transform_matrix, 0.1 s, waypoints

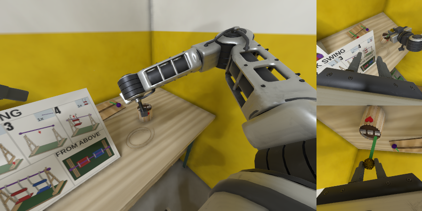R 530 -204 969, 75 -36 -56, 12 90 -42, 29. L 409 99 1119, 54 -46 -71, -65 -76 0, 44. Base. Camera 113 -47 1217, 68 -44 -59, -54 -84 0
right matrix: -0.653 0.120 0.747 0.530 -0.247 0.900 -0.361 -0.204 -0.716 -0.420 -0.558 0.969; gripper: 0.029
left matrix: 0.542 -0.648 0.536 0.409 -0.457 -0.762 -0.459 0.099 0.706 0.004 -0.709 1.119; gripper: 0.044
base: 0.000 0.000 0.000

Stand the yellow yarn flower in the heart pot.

right matrix: -0.653 0.120 0.748 0.552 -0.246 0.900 -0.359 -0.208 -0.716 -0.418 -0.559 0.956; gripper: 0.000
left matrix: 0.542 -0.648 0.536 0.409 -0.457 -0.762 -0.459 0.098 0.706 0.004 -0.709 1.119
